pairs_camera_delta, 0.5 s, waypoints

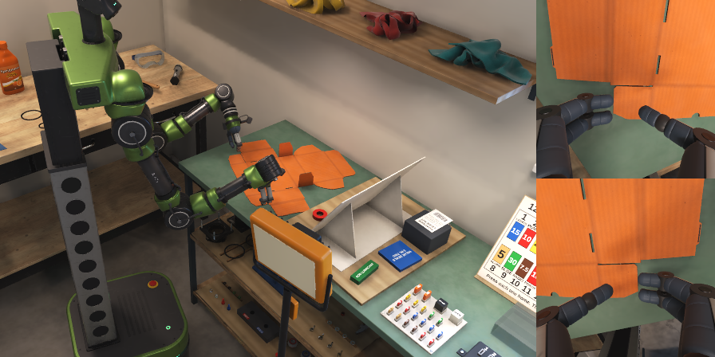R -22 66 2079, 0 67 74, 34 70 -63, 30, tips 0 -24 130, 12 23 131, -12 23 131. L -131 -123 2325, 12 87 47, 31 42 -85, 31, tips 0 25 129, 12 -23 130, -12 -23 130. Base. Camera 1315, 5 -81 -59

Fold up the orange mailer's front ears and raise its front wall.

R: position x=-8 y=+29 z=+21 rotation rx=-0.3 ry=-0.1 rz=+0.0 grip=+1 thumb thumb_x=+0 thumb_y=+0 thumb_z=+0 index index_x=+0 index_y=+0 index_z=+0 middle middle_x=+0 middle_y=+0 middle_z=+0 | L: position x=-7 y=+32 z=+19 rotation rx=+0.3 ry=-0.8 rz=+0.2 thumb thumb_x=+0 thumb_y=+0 thumb_z=+0 index index_x=+0 index_y=+0 index_z=+0 middle middle_x=+0 middle_y=+0 middle_z=+0 | base forward=+0 left=+0 turn_left=+0.0
